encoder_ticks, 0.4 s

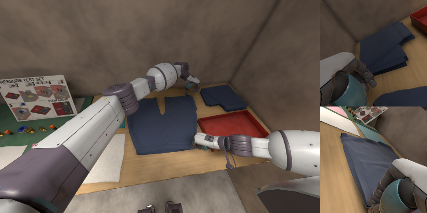R joints 55 85 -89 134 14 -17 41, 371 -245 33, 11 13 -99, 65 74 17, 0, tips 17 47 153, 25 63 155, 9 55 78. L joints 85 -8 -81 44 86 -50 -30, 783 -333 90, -2 -1 -100, -28 96 -1, 56, tips 22 -19 153, 30 -96 154, 5 -96 155. Torso joints 526. Base. Camera 157 -10 696, 64 -7 -77, -12 -99 0
2670,3013,1034,3575,2205,1860,2514,0,17,47,153,25,63,155,9,55,78,3018,1955,1132,2544,3025,1477,1707,56,22,-19,153,30,-96,154,5,-96,155,526,0,0,2048

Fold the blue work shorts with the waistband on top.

2669,3013,1034,3574,2205,1862,2515,0,25,78,140,31,33,140,9,56,78,3015,1950,1131,2538,3018,1486,1706,56,21,-19,154,30,-97,154,5,-96,155,526,0,0,2048
